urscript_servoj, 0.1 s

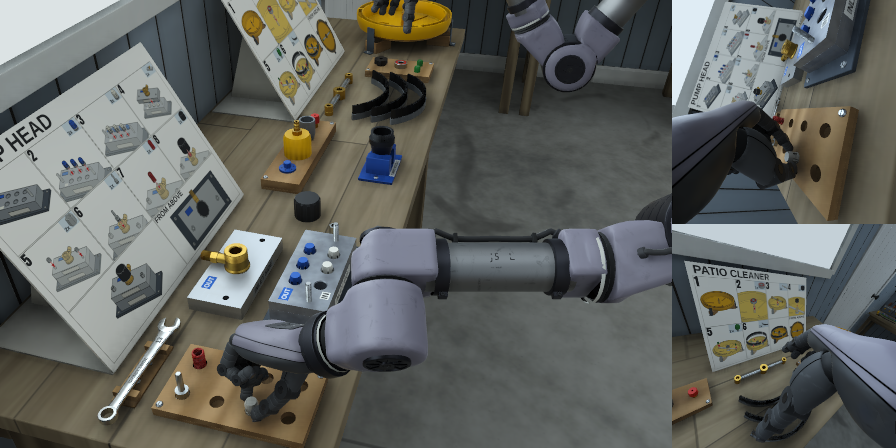R joints 25 -7 123 153 106 -139, 554 -177 1076, 28 18 -94, 62 -78 3, 96, tips 15 -12 123, 26 105 124, 5 106 125, -16 106 122, -40 102 103. L joints 15 48 69 72 -43 -70, 555 629 891, 38 32 -87, -81 57 -14, 7, tips 15 -30 124, 21 -59 126, 5 -44 74, -11 -40 66, -27 -38 59. Torso joints 569. Base. Camera 339 1052 1474, 21 -78 -59, -97 -26 0
servoj([0.4394, -0.1266, 2.1441, 2.6669, 1.8540, -2.4329]) # right
rq_move(0) # right
set_thumb([0.015, -0.012, 0.123]) # right
set_index([0.026, 0.105, 0.124]) # right
set_middle([0.005, 0.106, 0.125]) # right
set_ring([-0.016, 0.106, 0.122]) # right
set_little([-0.040, 0.102, 0.103]) # right
servoj([0.2531, 0.8445, 1.2091, 1.2542, -0.7465, -1.2173]) # left
rq_move(238) # left
set_thumb([0.015, -0.030, 0.124]) # left
set_index([0.021, -0.059, 0.126]) # left
set_middle([0.005, -0.044, 0.074]) # left
set_ring([-0.011, -0.040, 0.066]) # left
set_little([-0.027, -0.038, 0.059]) # left
set_torso([0.569])
set_base([0.000, 0.000, 0.0000])

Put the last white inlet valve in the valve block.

rq_move(255) # left
set_thumb([0.015, -0.033, 0.124]) # left
set_index([0.020, -0.053, 0.126]) # left
set_middle([0.005, -0.043, 0.074]) # left
set_ring([-0.012, -0.040, 0.066]) # left
